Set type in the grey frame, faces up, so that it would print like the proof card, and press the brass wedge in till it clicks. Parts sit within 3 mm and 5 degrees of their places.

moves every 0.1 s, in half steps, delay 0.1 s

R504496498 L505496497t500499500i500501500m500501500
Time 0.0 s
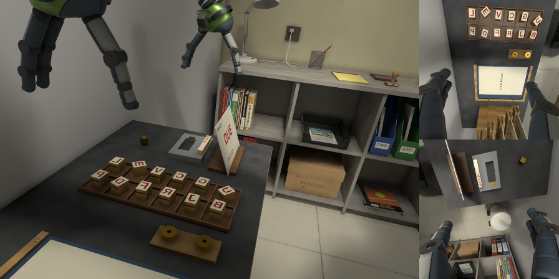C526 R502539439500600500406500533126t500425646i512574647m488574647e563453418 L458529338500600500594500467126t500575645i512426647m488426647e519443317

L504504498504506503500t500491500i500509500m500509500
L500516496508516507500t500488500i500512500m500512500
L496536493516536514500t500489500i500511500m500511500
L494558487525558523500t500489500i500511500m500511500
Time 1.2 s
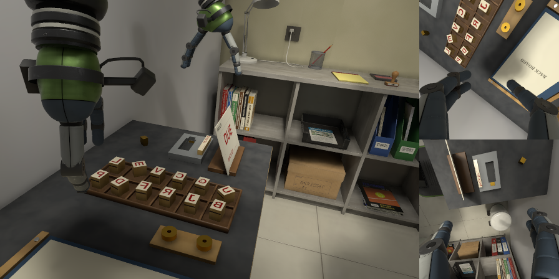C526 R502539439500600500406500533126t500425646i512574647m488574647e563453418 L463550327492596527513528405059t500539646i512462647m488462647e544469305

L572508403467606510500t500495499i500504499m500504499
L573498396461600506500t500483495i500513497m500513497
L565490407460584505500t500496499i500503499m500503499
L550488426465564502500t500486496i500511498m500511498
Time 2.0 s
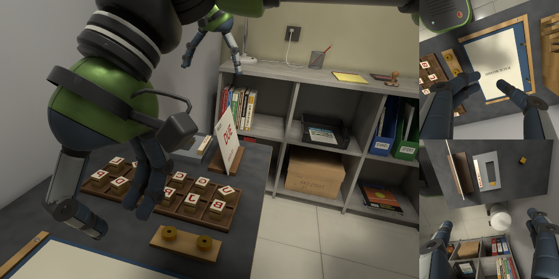C526 R503539439500600500406500533126t500425646i512574647m488574647e562452418 L479550304500600500437500422025t500520644i512478645m488478645e573481295

L504498498500500500500
Li500499500m500499500
Lt500501500
hold
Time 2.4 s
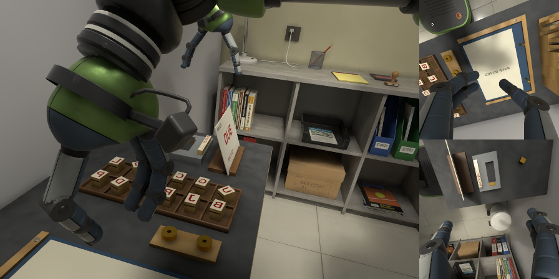C526 R502539439500600500406500533126t500425646i512574647m488574647e562452418 L479550303500600500437500423035t500526646i512475647m488475647e573481295

hold
hold
L503498501
L504498500
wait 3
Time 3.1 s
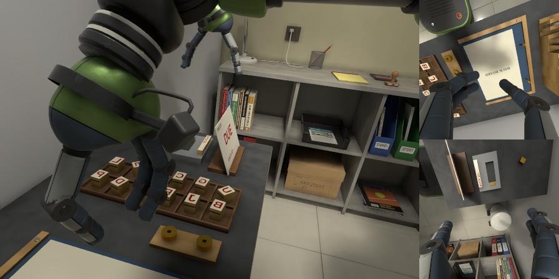C526 R502539439500600500406500533126t500425646i512574647m488574647e562452418 L479550303500600500437500422035t500527646i512475647m488475647e574481295

hold
B501500496
B504500484
B508500468
B512499453
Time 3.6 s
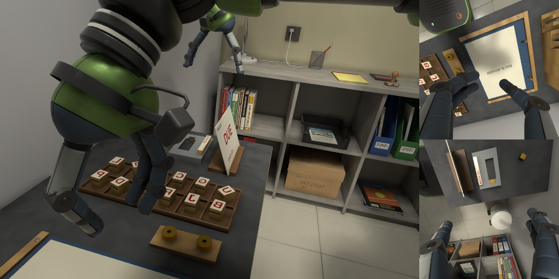C526 R505539443500600500407500536126t500425646i512574647m488574647e563452419 L478550308500600500435500424035t500527646i512475646m488475647e572481296

R502502503 B515498442
B517498433
B519498427
B519498425
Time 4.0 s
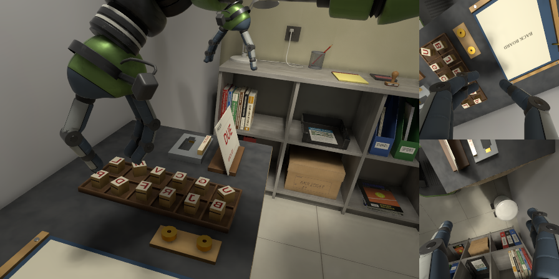C526 R519539466500600500414500552126t500425646i512574647m488574647e572452431 L469550337500600500423500437035t500527646i512475646m488475647e561481308

B518498428
B516499434
B514499444
B511499457
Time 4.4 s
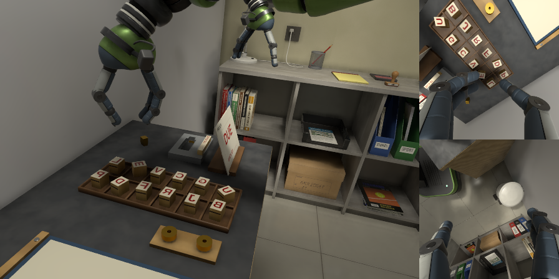C526 R541539489500600500426500568126t500425646i512574647m488574647e586453444 L466550373500600500412500453035t500527646i512475646m488475647e551481326

B507499472
hold
hold
hold
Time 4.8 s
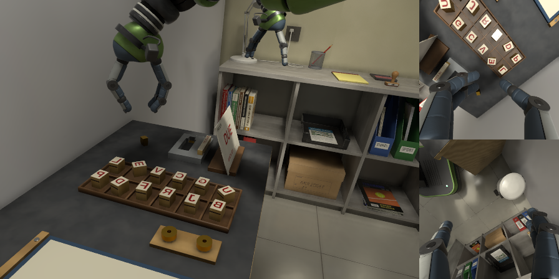C526 R549539496500600500431500573126t500425646i512574647m488574647e593453449 L467550385500600499409500460035t500527646i512475646m488475647e547481334

hold
hold
hold
hold
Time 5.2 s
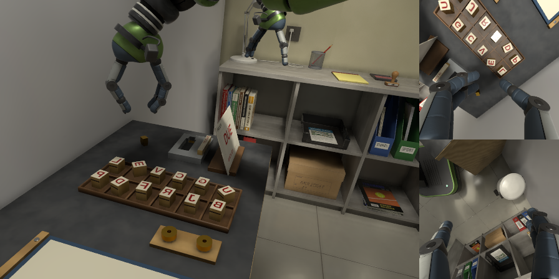C526 R549539495500600500431500572126t500425646i512574647m488574647e593452449 L467550384500600500409500459035t500527646i512475646m488475647e547481334

hold
hold
hold
R502500497e496498505 L501502498
